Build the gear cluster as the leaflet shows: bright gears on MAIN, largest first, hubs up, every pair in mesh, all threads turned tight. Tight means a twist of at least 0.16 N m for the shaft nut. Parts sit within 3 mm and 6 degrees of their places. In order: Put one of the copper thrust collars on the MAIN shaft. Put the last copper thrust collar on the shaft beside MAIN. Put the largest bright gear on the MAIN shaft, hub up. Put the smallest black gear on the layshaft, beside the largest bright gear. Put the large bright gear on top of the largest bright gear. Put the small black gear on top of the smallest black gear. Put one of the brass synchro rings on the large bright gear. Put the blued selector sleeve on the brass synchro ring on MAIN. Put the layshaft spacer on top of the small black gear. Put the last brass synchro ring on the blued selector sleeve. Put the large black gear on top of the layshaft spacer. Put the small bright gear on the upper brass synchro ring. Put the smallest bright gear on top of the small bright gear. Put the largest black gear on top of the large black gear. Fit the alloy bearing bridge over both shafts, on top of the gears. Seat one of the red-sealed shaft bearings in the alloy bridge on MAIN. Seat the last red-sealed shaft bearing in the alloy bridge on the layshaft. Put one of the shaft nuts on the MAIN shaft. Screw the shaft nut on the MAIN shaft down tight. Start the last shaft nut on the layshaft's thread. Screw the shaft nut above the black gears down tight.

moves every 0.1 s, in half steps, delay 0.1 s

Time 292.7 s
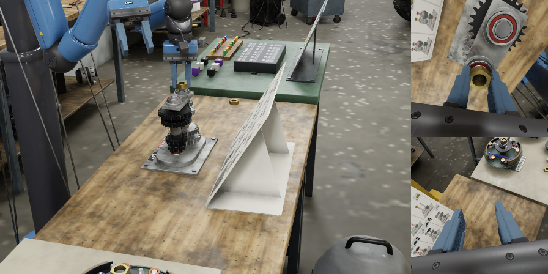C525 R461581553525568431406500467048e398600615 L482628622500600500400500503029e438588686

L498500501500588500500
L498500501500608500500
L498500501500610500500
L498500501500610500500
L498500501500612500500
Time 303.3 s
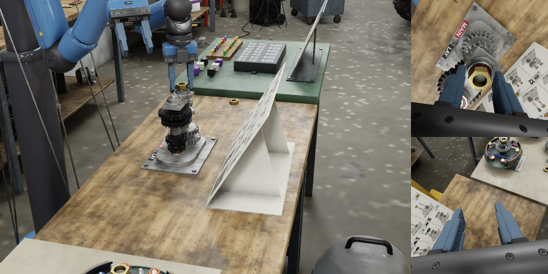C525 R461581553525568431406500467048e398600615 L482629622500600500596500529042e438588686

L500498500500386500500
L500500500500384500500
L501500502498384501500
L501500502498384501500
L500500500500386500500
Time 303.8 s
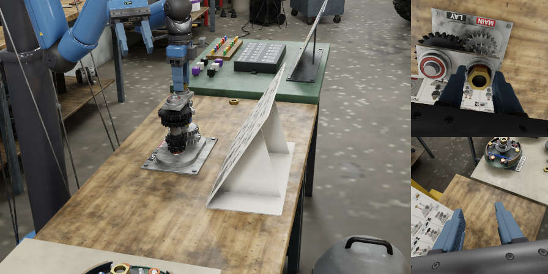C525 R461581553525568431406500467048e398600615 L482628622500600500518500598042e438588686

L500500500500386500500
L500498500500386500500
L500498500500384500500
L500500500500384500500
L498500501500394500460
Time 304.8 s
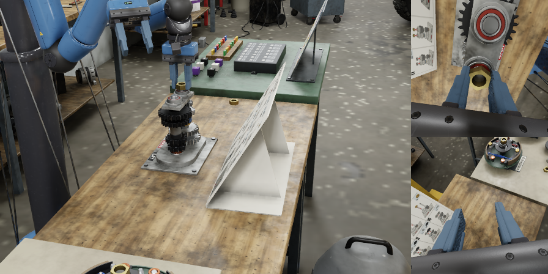C525 R461581553525568431406500467048e398600615 L482629622500600500403500525029e438588686

L498498501500508500500
L498498501500550500500
L498498501500592500500
L498498501500612500500
L498498501500614500500
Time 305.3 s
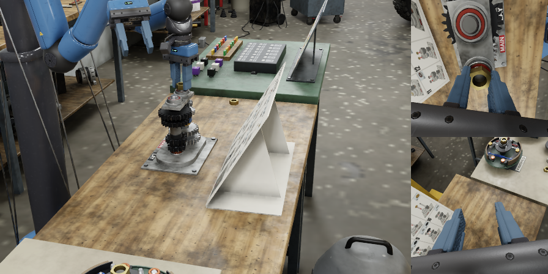C525 R461581553525568431406500467048e398600615 L482629622500600500425500566029e438588686

L498498501500614500500
L498498501500616500500
L498498501500616500500
L498498501500614500500
L498498501500614500500
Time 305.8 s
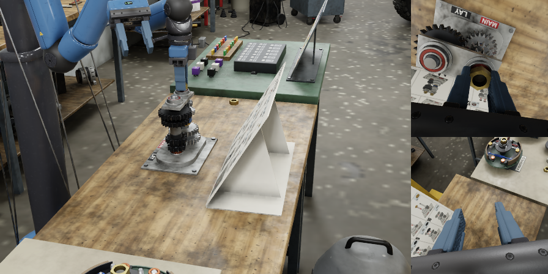C525 R461581553525568431406500467048e398600615 L482629622500600500524500597029e438588686

L498498501500616500500
L498498501500616500500
L498498501500616500500
L498498501500616500500
L498498501500614500500
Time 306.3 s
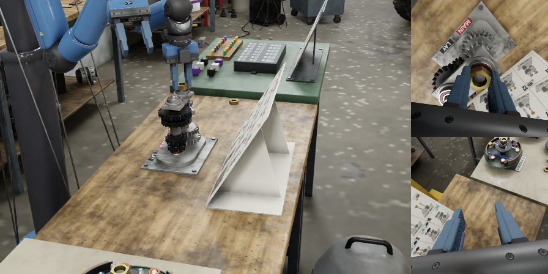C525 R461581553525568431406500467048e398600615 L482629622500600500597500523029e438588686

L498498501500614500500
L498498501500616500500
L498498501500616500500
L498498501500614500500
L498498501500614500500
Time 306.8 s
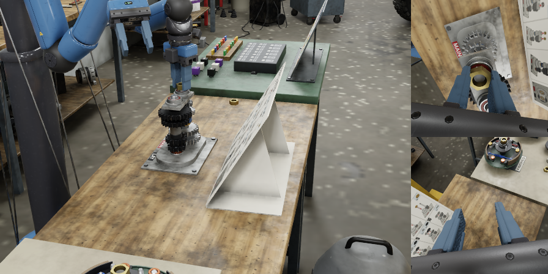C525 R461581553525568431406500467048e398600615 L482629622500600500566500425029e438588686

L498498501500616500500
L498498501500616500500
L498498501500616500500
L498498501500616500500
L498498501500606500513
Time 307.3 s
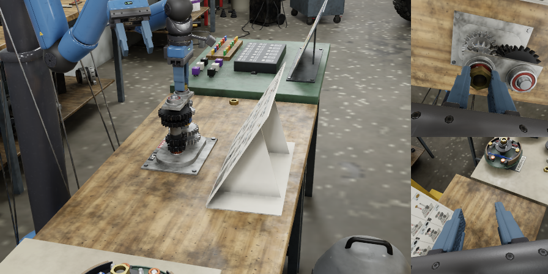C525 R461581553525568431406500467048e398600615 L482629622500600500463500407029e438588686

L498498501500566500500
L498498501500524500500
hold
hold
hold
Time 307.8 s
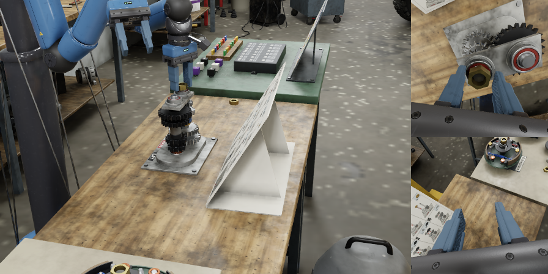C525 R461581553525568431406500467048e398600615 L481629622500600500429500429042e438588686

hold
hold
L500500500500452500500
L500500500500404500500
L500500500500386500500
L500498500500384500500
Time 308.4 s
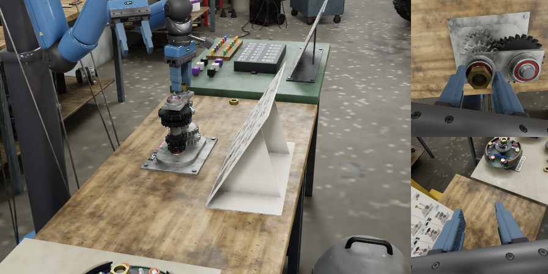C525 R461581553525568431406500467048e398600615 L482629622500600500459500409042e438588686

L500498500500384500500
L500500500500386500500
L501500502502386499500
L499500502502384499500
L498500501500384500500
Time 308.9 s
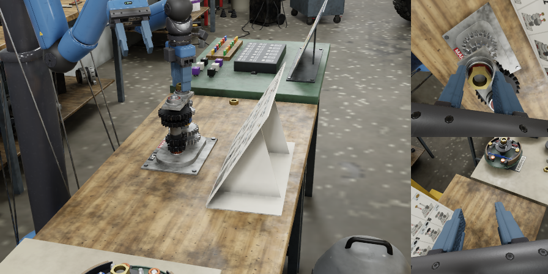C525 R461581553525568431406500467048e398600615 L482629622500600500562500421042e438588686

L500500500500386500500
L500498500500386500500
L500498500500384500500
L500500500500384500500
L500500500500386500500
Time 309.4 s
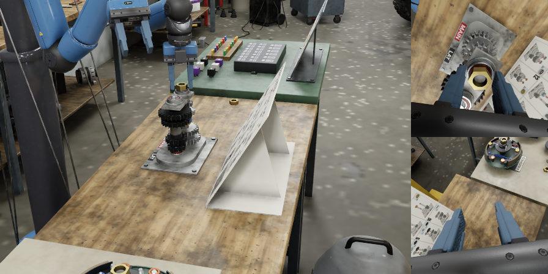C525 R461581553525568431406500467048e398600615 L482629622500600500598500519042e438588686

L500500500500386500500
L500498500500384500500
L500498500500384500500
L500500500500386500500
L500500500500386500500
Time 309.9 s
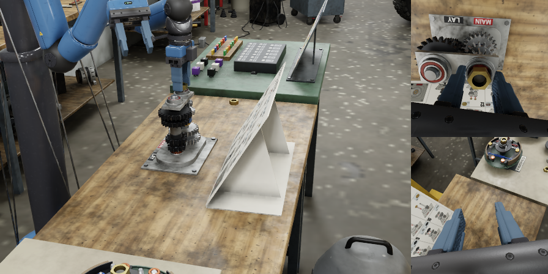C525 R461581553525568431406500467048e398600615 L482629622500600500528500596042e438588686

L500500500500386500500
L498498501500384500500
L498500501500384500500
L500500500500386500500
L500500500500394500460
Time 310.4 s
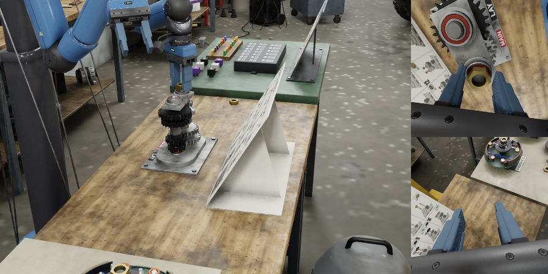C525 R461581553525568431406500467048e398600615 L482629622500600500428500569042e438588686

L500498500500434500460
L500500500500476500460
hold
L500498500500500500462
L498498501
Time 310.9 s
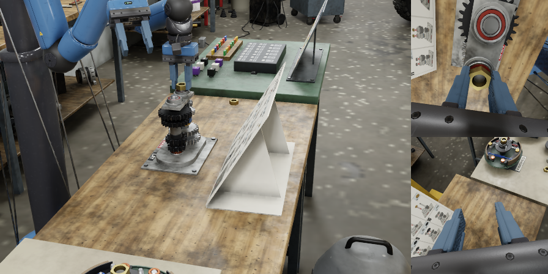C525 R461581553525568431406500467048e398600615 L482629622500600500403500525029e438588686

L498498501500510500500
L498498501500550500500
L498498501500592500500
L498498501500610500500
L498498501500614500500
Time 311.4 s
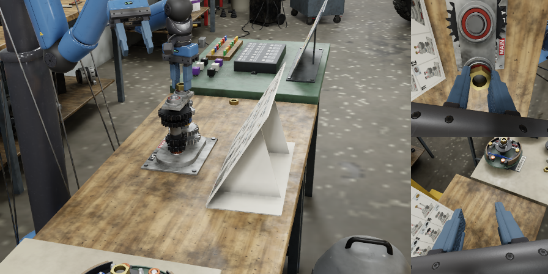C525 R461581553525568431406500467048e398600615 L482629622500600500418500558029e438588686

L498498501500616500500
L498498501500616500500
L498498501500616500500
L498498501500614500500
L498498501500614500500
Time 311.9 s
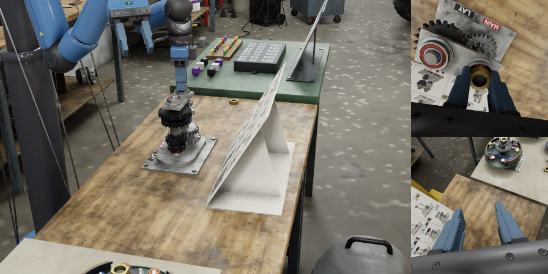C525 R461581553525568431406500467048e398600615 L482629622500600500514500599029e438588686

L498498501500616500500
L498498501500616500500
L498498501500614500500
L498498501500614500500
L498498501500616500500
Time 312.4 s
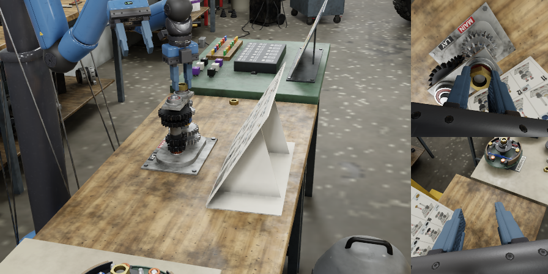C525 R461581553525568431406500467048e398600615 L482629622500600500594500534029e438588686

L498498501500616500500
L498498501500614500500
L498498501501614502500
L498498501501616502500
L498498501500616500500
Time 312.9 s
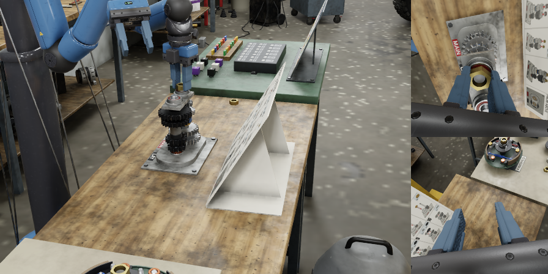C525 R461581553525568431406500467048e398600615 L482629622500600500574500433029e438588686

L498498501500616500500
L498498501500616500500
L498498501500614500500
L498498501500614500500
L498498501500608500513
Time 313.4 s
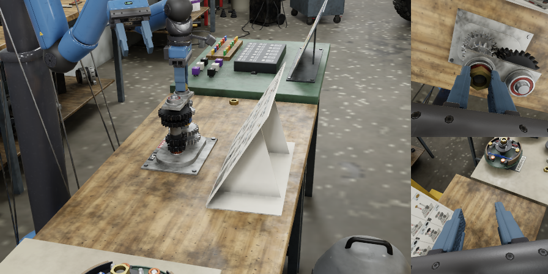C525 R461581553525568431406500467048e398600615 L482629622500600500474500403029e438588686

L498498501500566500500
L498498501500524500500
hold
L498500501500492500500
L500500500500450500500
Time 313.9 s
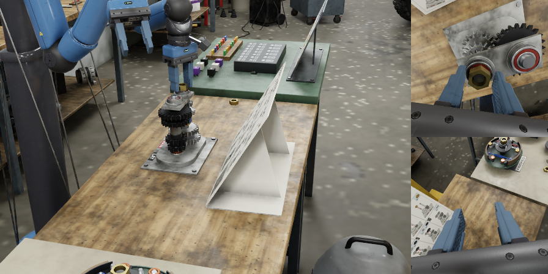C525 R461581553525568431406500467048e398600615 L482629622500600500430500429042e438588686

L500500500500408500500
L501500502500388500500
L501500502500384500500
L500498500500384500500
L500498500500386500500
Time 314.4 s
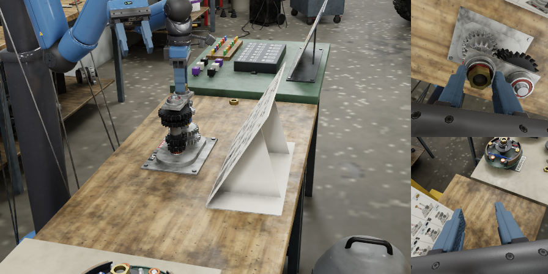C525 R461581553525568431406500467048e398600615 L482629622500600500502500400042e438588686

L500500500500386500500
L500500500500386500500
L500500500500386500500
L500498500500384500500
L500498500500384500500
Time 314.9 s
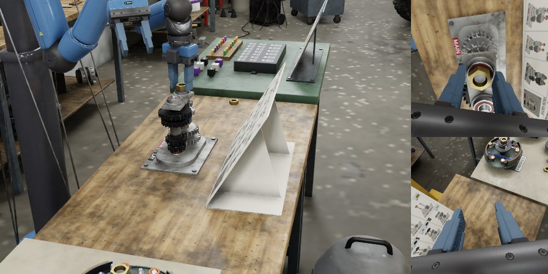C525 R461581553525568431406500467048e398600615 L482629622500600500589500455042e438588686

L500500500500386500500
L498500501500386500500
L498500501500384500500
L500500500500384500500
L500500500500386500500
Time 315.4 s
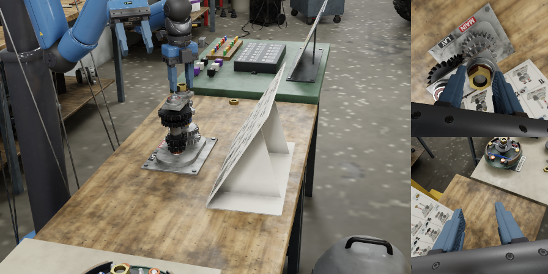C525 R461581553525568431406500467048e398600615 L482629622500600500581500558042e438588686

L500498500498386501500
L500498500498384501500
L501500502500384500500
L500500500500386500500
L500500500500386500500
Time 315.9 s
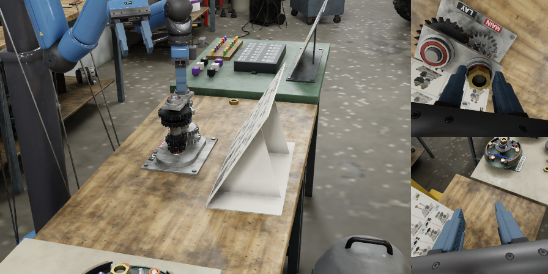C525 R461581553525568431406500467048e398600615 L482629622500600500486500599042e438588686

L500498500500386500500
L500498500500384500500
L500500500500392500460
L498500501500434500460
L498500501500476500460
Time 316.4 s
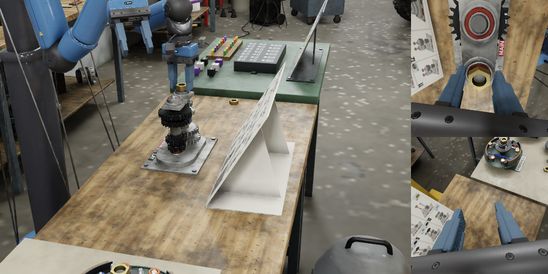C525 R461581553525568431406500467048e398600615 L482629622500600500406500535042e438588686

hold
L500500500500500500462
hold
hold
hold
hold
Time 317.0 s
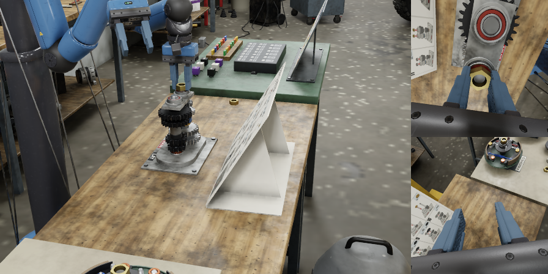C525 R461581553525568431406500467048e398600615 L482629622500600500403500525029e438588686

hold
L498498501500548500500
L498498501500594500500
L498500501500610500500
L498500501500610500500
L498500501500610500500
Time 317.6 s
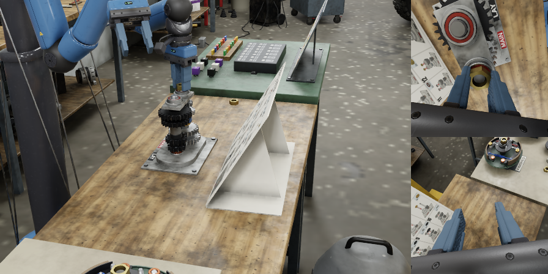C525 R461581553525568431406500467048e398600615 L482629622500600500439500579029e438588686

L498500501500606500500
L498498501500582500500
L498498501500552500500
L498498501500540500500
L498498501500538500500
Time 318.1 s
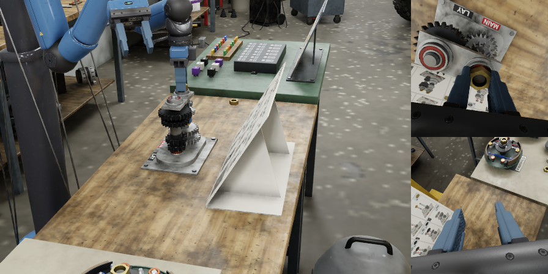C525 R461581553525568431406500467048e398600615 L482629622500600500510500600029e438588686

L498498501500536500500
L498498501500540500500
L498498501500568500500
L498498501500596500500
L498500501500608500500
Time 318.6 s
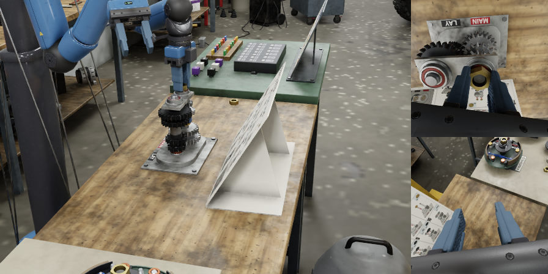C525 R461581553525568431406500467048e398600615 L482629622500600500558500582029e438588686

L498500501500610500500
L498500501500610500500
L498500501500612500500
L498500501500612500500
L498500501500608500500
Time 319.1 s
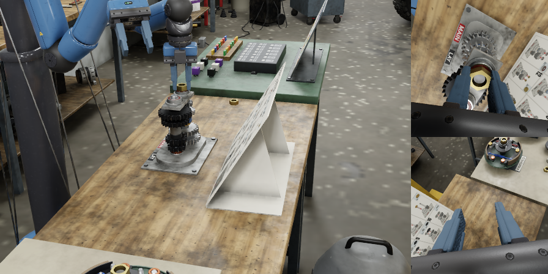C525 R461581553525568431406500467048e398600615 L482629622500600500598500480029e438588686

L498500501500594500500
L498498501500580500500
L498498501500572500500
L498498501500568500500
L498498501500482500500
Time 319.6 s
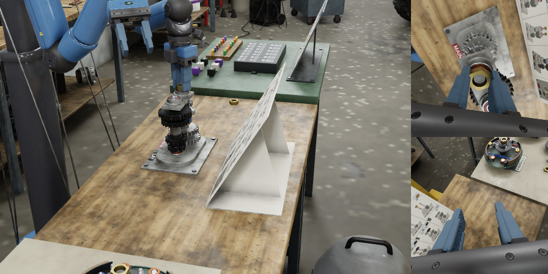C525 R461581553525568431406500467048e398600615 L482629622500600500564500423031e438588686

hold
hold
hold
L501500502500500500500
L501500502500512500500
L499500502500540500500
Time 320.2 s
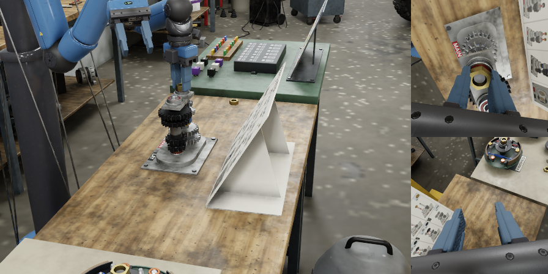C525 R461581553525568431406500467048e398600615 L482629621500600500574500433029e438588686

L499498504500562500500
L500500500500494500500
hold
hold
L498498501500502500500
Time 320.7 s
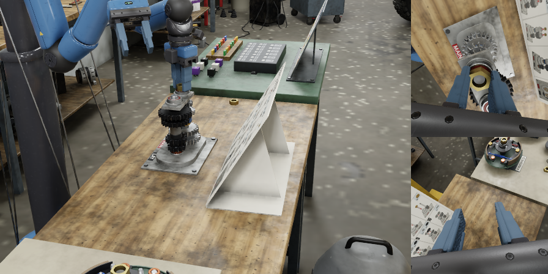C525 R461581553525568431406500467048e398600615 L482629622500600500569500428030e438588686

hold
L498498501500502500515
hold
hold
hold
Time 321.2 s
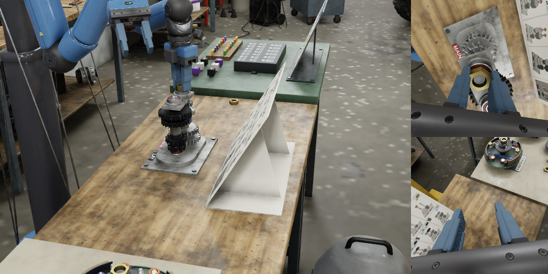C525 R461581553525568431406500467048e398600615 L482629622500600500569500428029e438588686

hold
L500500500
L502498499
L500484500
L500466500
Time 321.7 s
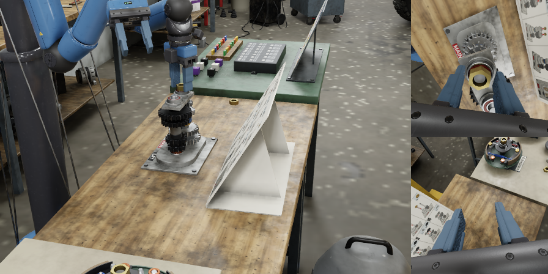C525 R461581553525568431406500467048e398600615 L482629622500600500568500427044e438588686

L501460504498488499500
L505466509495472497500
L515486531491446498500
L530502554485422498506
L542516575481408499500
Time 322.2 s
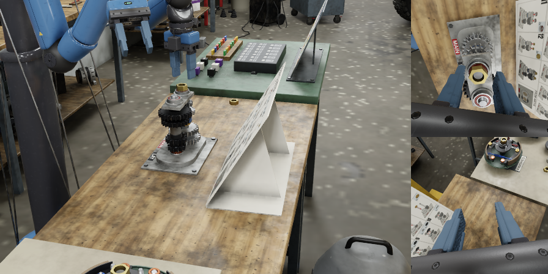C525 R461581552525568431406500467048e398600615 L484622626503600495587495451044e438589688

L549524590482402501500
L549532598483400507500
L549538600484400511500
L548542603487398512500
L546544603489398513500
